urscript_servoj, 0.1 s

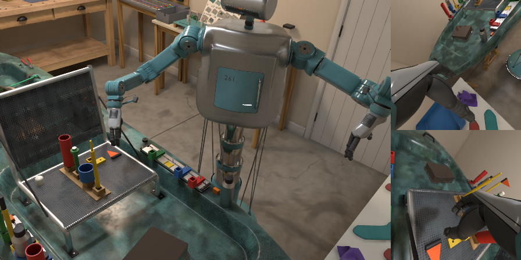R joints -16 42 26 106 60 -66 -19, 363 -468 128, 0 4 -100, 98 18 1, 44, tips 15 17 125, 24 76 125, 6 76 125. L joints 55 62 -21 86 79 -105 -28, 431 460 354, -23 20 -95, -73 61 31, 96, tips 15 12 123, 21 -106 124, 4 -106 125. Torso joints 466. Base. Camera 1565 93 1066, -82 -15 -55, -22 97 6
servoj([-0.2774, 0.7399, 0.4516, 1.8425, 1.0533, -1.1547, -0.3314]) # right
rq_move(138) # right
set_thumb([0.015, 0.017, 0.125]) # right
set_index([0.024, 0.076, 0.125]) # right
set_middle([0.006, 0.076, 0.125]) # right
servoj([0.9611, 1.0902, -0.3728, 1.5097, 1.3774, -1.8405, -0.4909]) # left
rq_move(0) # left
set_thumb([0.015, 0.012, 0.123]) # left
set_index([0.021, -0.106, 0.124]) # left
set_middle([0.004, -0.106, 0.125]) # left
set_torso([0.466])
set_base([0.000, 0.000, 0.0000])

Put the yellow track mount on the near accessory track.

servoj([-0.1961, 0.7453, 0.4343, 1.7412, 0.9609, -1.1337, -0.2233]) # right
rq_move(137) # right
set_index([0.024, 0.077, 0.126]) # right
set_middle([0.006, 0.075, 0.125]) # right
set_base([0.000, 0.000, 0.0001])
